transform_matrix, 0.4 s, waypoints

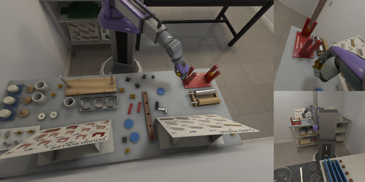R 460 526 993, -3 -2 -100, 31 95 -3, 19, tips 16 32 121, 21 66 123, 4 65 123, -13 83 120, -28 84 106. Base. Camera 992 273 1705, -44 -1 -90, -16 98 7
matrix: -0.949 0.313 -0.033 0.460 0.314 0.949 -0.023 0.526 0.024 -0.032 -0.999 0.993; gripper: 0.019; thumb: 0.016 0.032 0.121; index: 0.021 0.066 0.123; middle: 0.004 0.065 0.123; ring: -0.013 0.083 0.120; little: -0.028 0.084 0.106
base: 0.000 0.000 0.000

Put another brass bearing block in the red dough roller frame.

matrix: -0.987 -0.149 0.060 0.434 -0.136 0.973 0.187 0.594 -0.087 0.176 -0.981 1.048; gripper: 0.003; thumb: 0.016 0.044 0.117; index: 0.021 0.059 0.121; middle: 0.004 0.060 0.122; ring: -0.013 0.082 0.120; little: -0.028 0.084 0.105
